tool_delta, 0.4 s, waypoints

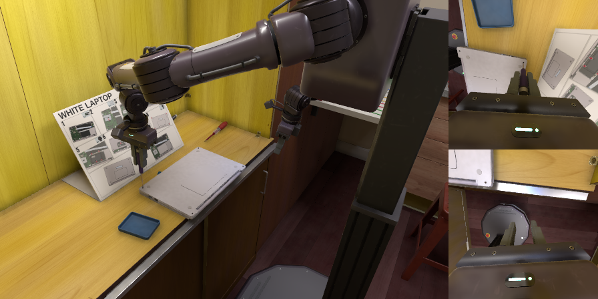R 232 659 1064, -16 99 6, 38 0 93, 32. L -229 617 880, 1 100 0, -89 1 46, 15. Base. Camera 1501, 3 54 84, 100 -5 0

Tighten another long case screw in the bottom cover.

R500500500 L500500503500501596485 B500500500
